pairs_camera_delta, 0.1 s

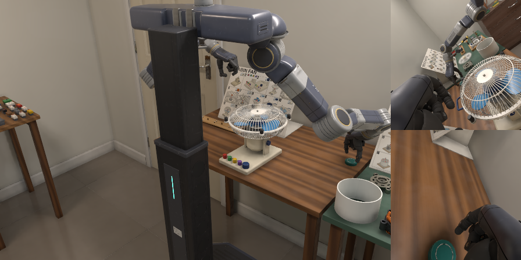R 650 104 1459, 6 90 44, -17 -42 89, 41, tips 15 8 124, 15 85 126, 6 43 74, -10 40 66, -21 39 59. L 159 -242 1606, 27 93 24, -69 2 72, 17, tips 17 -24 107, 17 -70 108, 7 -43 74, -10 -40 66, -21 -39 59. Base. Camera 811, -6 -90 -44

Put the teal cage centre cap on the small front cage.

R: position x=+0 y=+15 z=+6 thumb thumb_x=+0 thumb_y=+0 thumb_z=+0 index index_x=+0 index_y=+0 index_z=-1 middle middle_x=+0 middle_y=+0 middle_z=+0 little little_x=+0 little_y=+0 little_z=+0 | L: position x=+0 y=+0 z=+0 grip=+1 thumb thumb_x=+0 thumb_y=+1 thumb_z=+0 index index_x=+0 index_y=+0 index_z=+0 middle middle_x=+0 middle_y=+0 middle_z=+0 ring ring_x=+0 ring_y=+0 ring_z=+0 little little_x=+1 little_y=+1 little_z=+0 | base forward=+0 left=+0 turn_left=+0.0
